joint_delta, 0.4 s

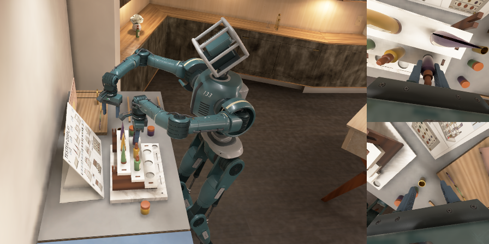R joints 94 49 -95 93 93 -88 -7, 501 -257 149, 0 0 -100, 77 -64 1, 62. L joints 99 8 -101 92 94 -78 70, 431 -41 136, 7 -2 -100, -22 -98 0, 29. Torso joints 438. Base. Camera 860 1216 1188, -39 -72 -58, -91 41 10

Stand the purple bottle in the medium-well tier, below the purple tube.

L493498495497492506500471 B500500500
